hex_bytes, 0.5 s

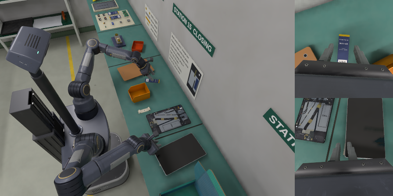R 54 988 420, 52 78 34, 55 0 -83, 18. L 35 1045 1009, 56 83 -7, -13 0 -99, 56. Base. Camera 1897, 0 80 61, 100 1 0

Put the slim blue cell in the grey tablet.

800800800800800800D6170D8019377FE7F17FF8BE800800800
